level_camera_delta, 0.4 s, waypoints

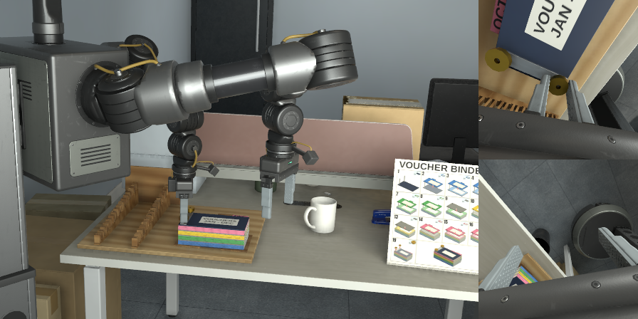R 105 494 1404, 0 100 0, -48 0 -88, 110. L -138 643 1711, -1 100 0, 9 0 -100, 25. Base. Camera 1489, 1 27 96, 100 -3 0

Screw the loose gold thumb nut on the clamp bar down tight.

R499501500500500500500 L501500499499597500490 B500500500
